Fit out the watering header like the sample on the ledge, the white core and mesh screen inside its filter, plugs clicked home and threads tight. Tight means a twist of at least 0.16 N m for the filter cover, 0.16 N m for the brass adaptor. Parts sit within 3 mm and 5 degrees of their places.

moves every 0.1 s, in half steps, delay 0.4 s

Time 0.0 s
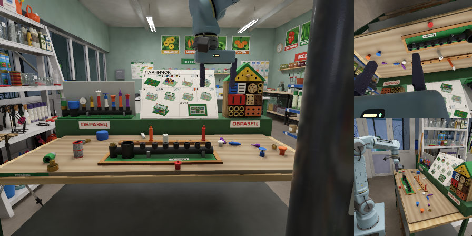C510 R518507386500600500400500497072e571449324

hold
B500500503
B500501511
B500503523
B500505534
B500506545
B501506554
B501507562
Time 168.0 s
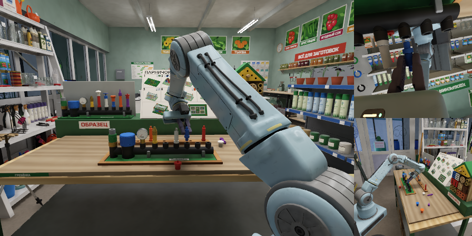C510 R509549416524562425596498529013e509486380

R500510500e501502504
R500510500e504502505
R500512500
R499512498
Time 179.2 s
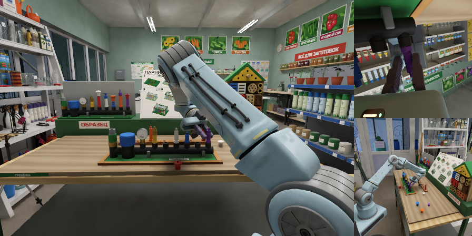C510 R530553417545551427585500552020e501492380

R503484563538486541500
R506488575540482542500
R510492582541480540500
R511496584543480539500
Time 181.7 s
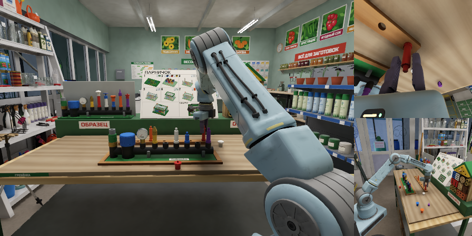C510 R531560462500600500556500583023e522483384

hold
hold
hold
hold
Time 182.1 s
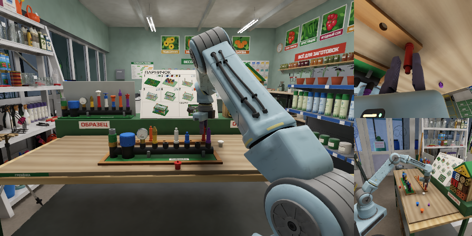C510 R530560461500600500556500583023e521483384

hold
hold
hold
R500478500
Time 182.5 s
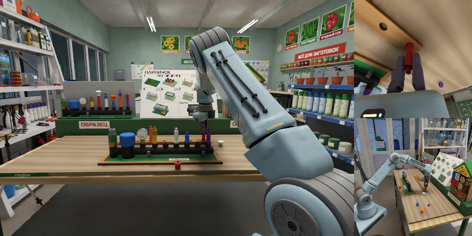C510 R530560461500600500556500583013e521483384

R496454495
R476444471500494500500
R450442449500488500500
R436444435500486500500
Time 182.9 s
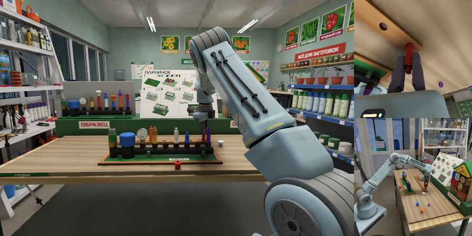C510 R530560461500600500556500583013e521483384

R434450431500484500500
R432456430500482500500
R429458429499482498500
R429464427499482498500
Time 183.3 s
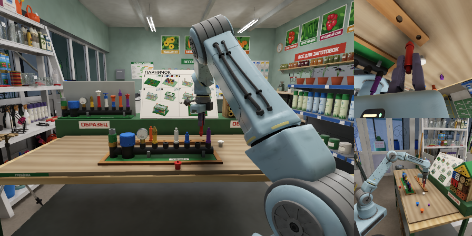C510 R525549455500600500552500585013e520476376

R426470426500480500500
R425482424500480500500
R429500429498484501500
R443524441498488501500
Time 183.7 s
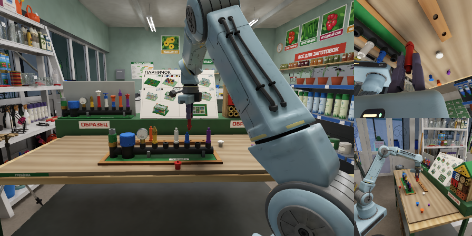C510 R510539440501600501540499591013e518467360

R461542461500492500500
R480542482
R493532492
R499518498
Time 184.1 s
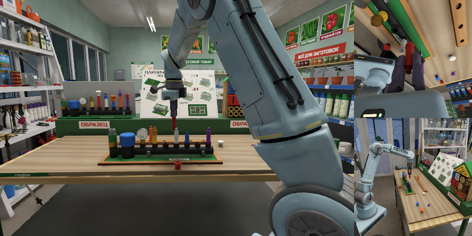C510 R494535423501600501527499596013e517461347

hold
hold
hold
hold
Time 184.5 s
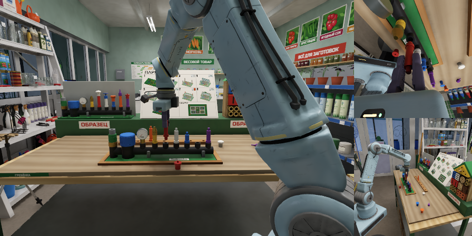C510 R489543417501600501524499597013e515461345

hold
R497502503499500498500
R496504506
R497508503
R500510500
R500512500
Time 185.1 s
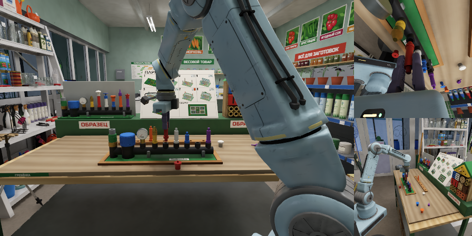C510 R489544417501600501524499597013e515461345

R500512500
R500514500
R500512500
R500510500
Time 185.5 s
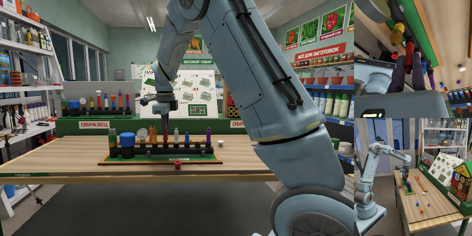C510 R489546418501600501524499597013e513462346

R500510500
R498514501
R499518503
R499520503
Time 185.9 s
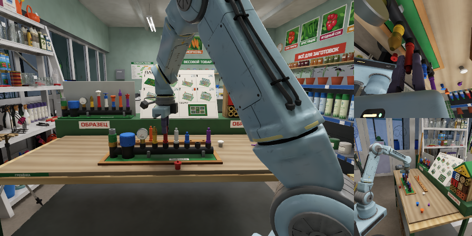C510 R489548418501600500524499597013e512463347

R499520503499500498500
R499518503
R499514503
R499510503
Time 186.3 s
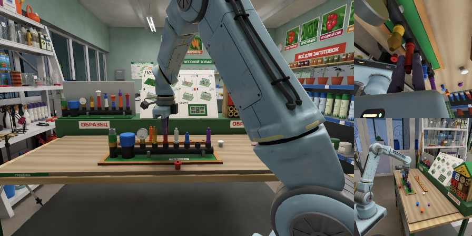C510 R489549418501600500524499597013e512463347

R499504503
R499500503
R499498503
hold
hold
R500500500500500500500
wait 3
R499500503499500498510
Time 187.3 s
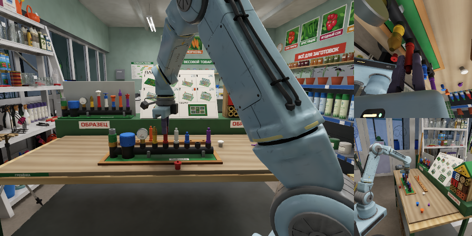C510 R489549418501600500524500597013e512463347

R499498503499500498507
R501500504
R501496504
R501480504
R500460504
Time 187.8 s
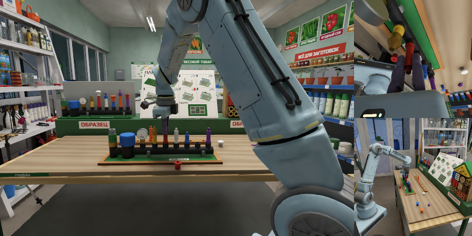C510 R489548418501600500524500597017e512463347

R493446520500496500500
R482446541500492500500
R472472565500488500503
R462500584500484500500
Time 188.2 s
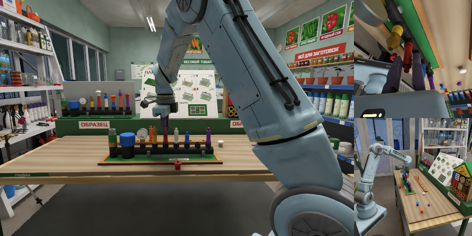C510 R489546419501600500524500597020e513463347

R457518594500480500500
R459524593501480502500
R460528591501480502500
R461532588500480500500
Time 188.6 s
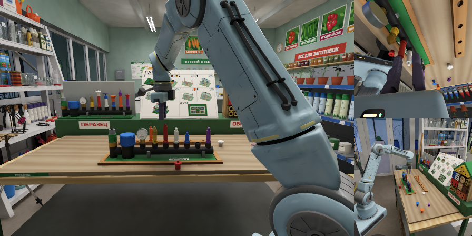C510 R485536427501600500518500598021e511465352

R464534578500484500500
R471532563501488502500
R483530539
R491526516
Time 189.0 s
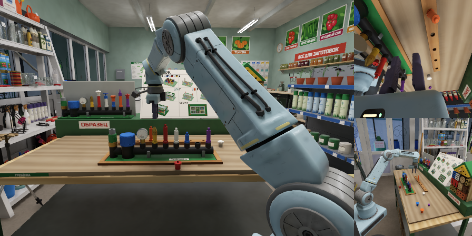C510 R476541447501600500504500600023e504481370

R497514503
hold
hold
hold
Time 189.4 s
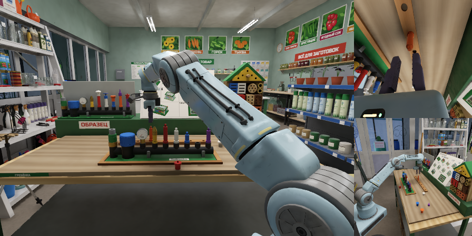C510 R469548460501600499495501600023e501498385

R500516500500498500500
R502530499501498502500
R500540500
R500540500
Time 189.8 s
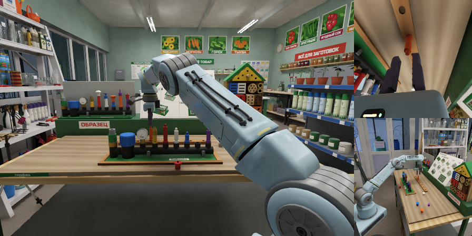C510 R469550460500600500495500600023e501498385

R500534500
R502520499
R501510497
R500504496
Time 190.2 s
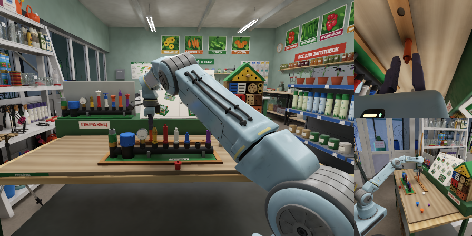C510 R469556460499600500494500600023e500498385

R500500496
hold
hold
R500498500500500500483
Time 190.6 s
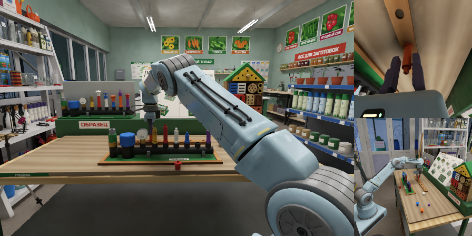C510 R469561460499600500494500600023e500499385

hold
R500500500
hold
hold
hold
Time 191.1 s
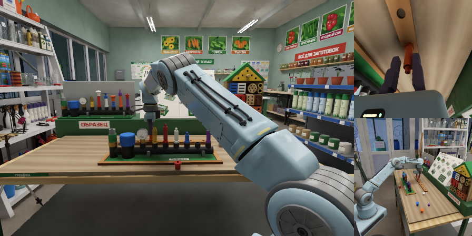C510 R469560460499600500494500600023e500498384

hold
hold
R500478500
R505456496500498500500
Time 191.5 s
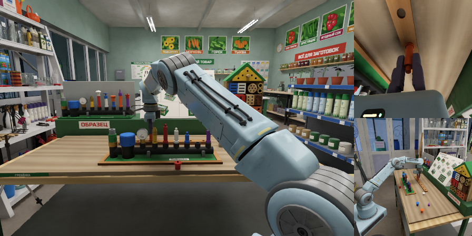C510 R469560460499600500494500600013e500498384

R528446474500492500500
R554448451500486500500
R570450436500480500500
R573460435499478498500
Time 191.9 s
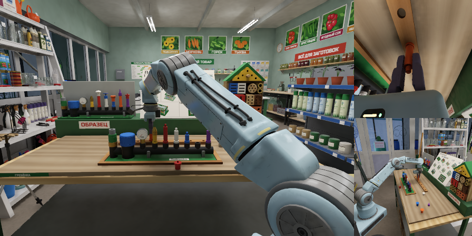C510 R469559460499600500494500600013e500498384

R574466432497476499500
R576466430497476499500
R576470432499476498500
R578474431499474498500
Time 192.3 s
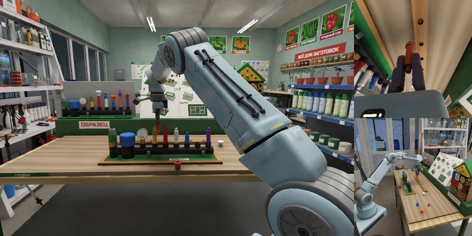C510 R480547451499600501484499599013e506482374

R579482428500474500500
R576492432498476501500
R565508440497482499500
R553522454499486498500
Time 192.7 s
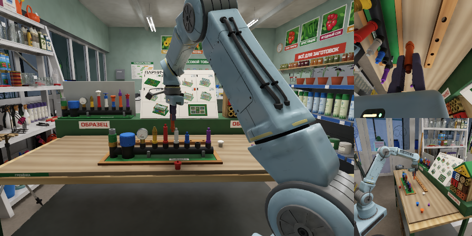C510 R496540437500600500466500594013e518467360

R530528473
R513528489
R502518499
hold
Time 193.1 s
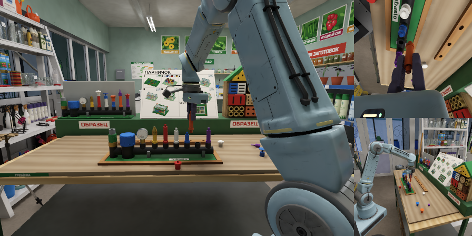C510 R513538422499600500450500587013e530457348

hold
hold
hold
R499504498
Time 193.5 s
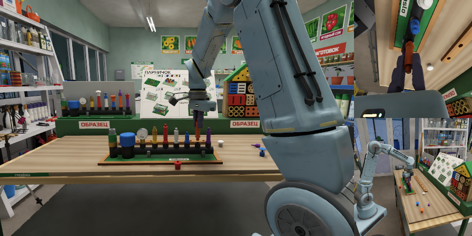C510 R517543419500600500447500585013e532457346

R499508498
R499510498
R499510498
R499510498
R500512500
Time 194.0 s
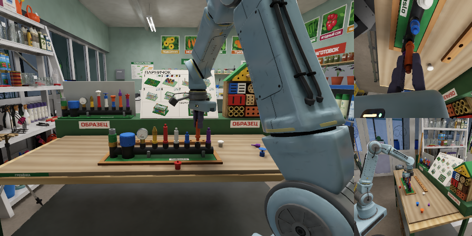C510 R517544418500600500448500585013e532457346

R500512500
R500512500
R500510500
R500510500
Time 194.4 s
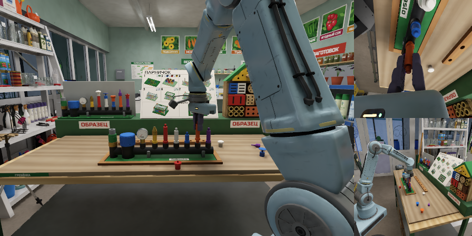C510 R517546418500600500448500585013e531457347

R498514501
R498518501
R498522501
hold
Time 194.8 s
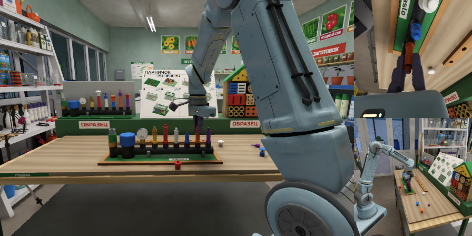C510 R517548418500600500448500585013e530457348

R500520500
R498514501
R498510501
R498504501
R498500501
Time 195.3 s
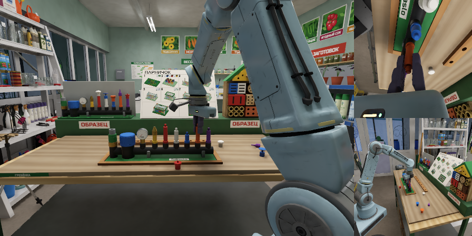C510 R517548418500600500448500585013e530457348

R498498501
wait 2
R499498503500500500510
R499500503500500500507
R500500504
R498496505
R499476503
